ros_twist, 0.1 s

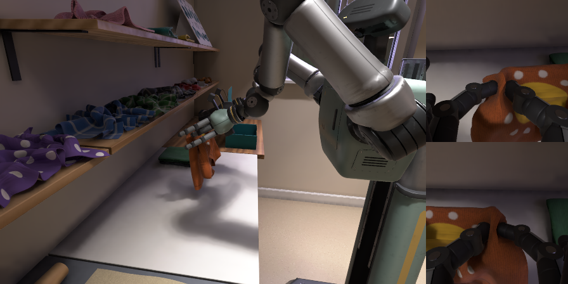R 560 -135 1016, 86 12 -50, 14 -99 0, 3, tips 0 -14 144, 23 88 141, 0 7 144, -23 78 145. L 560 -19 1017, 86 -13 -49, -15 -99 1, 3, tips 0 16 144, 23 -78 145, 0 -5 144, -23 -78 145. Base. Camera 364 791 1268, 15 -93 -32, -99 -17 2

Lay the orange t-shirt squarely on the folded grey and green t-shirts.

right_twist: {linear: {x: 0.001, y: 0.008, z: 0.002}, angular: {x: 0.00, y: 0.00, z: 0.00}}
right_gripper: {position: 0.000}
right_thumb: {thumb_x: 0.000, thumb_y: 0.000, thumb_z: 0.000}
right_index: {index_x: 0.000, index_y: 0.000, index_z: 0.000}
right_middle: {middle_x: 0.000, middle_y: 0.000, middle_z: 0.000}
right_ring: {ring_x: 0.000, ring_y: 0.000, ring_z: 0.000}
left_twist: {linear: {x: 0.001, y: 0.008, z: 0.001}, angular: {x: 0.00, y: 0.00, z: 0.00}}
left_gripper: {position: 0.000}
left_thumb: {thumb_x: 0.000, thumb_y: 0.000, thumb_z: 0.000}
left_index: {index_x: 0.000, index_y: 0.000, index_z: 0.000}
left_middle: {middle_x: 0.000, middle_y: 0.000, middle_z: 0.000}
left_ring: {ring_x: 0.000, ring_y: 0.000, ring_z: 0.000}
cmd_vel: {linear: {x: 0.000, y: -0.120}, angular: {z: 0.00}}
